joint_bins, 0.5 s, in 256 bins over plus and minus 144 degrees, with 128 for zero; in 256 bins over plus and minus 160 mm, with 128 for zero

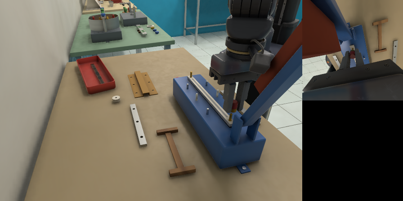R joints -22 51 57 0 72 -39, 595 214 126, 0 0 -100, 87 -49 0, 17. Torso joints 496. Base. Camera 983 391 399, -54 -65 -54, -74 67 -5

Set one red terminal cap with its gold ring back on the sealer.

128 128 128 128 127 128 0 128 128 128 128
